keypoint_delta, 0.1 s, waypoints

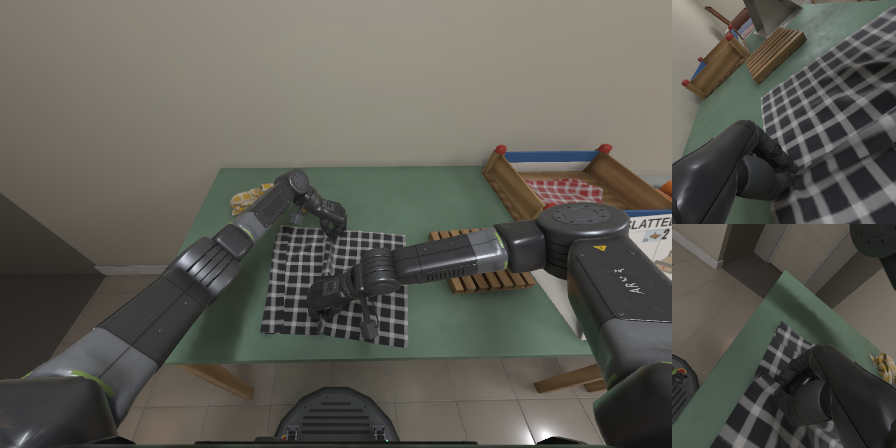R -28 600 238, -3 100 0, -100 -3 7, 0, tips 17 46 121, 21 60 126, 4 56 124, -12 54 122, -28 56 109. L -6 600 489, 2 100 0, -100 2 0, 0, tips 13 -39 125, 24 -47 125, 4 -48 126, -13 -47 122, -28 -49 110. Base. Head 0 48. Camera 621, 0 74 67, 100 0 0

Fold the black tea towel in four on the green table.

R500482500501500500501500500t500508497i499489496m501496498r500498500l500499500 L500482500501500499501500500t504479492i496509496m501509496r500499500l500499500 B500500500 E501499
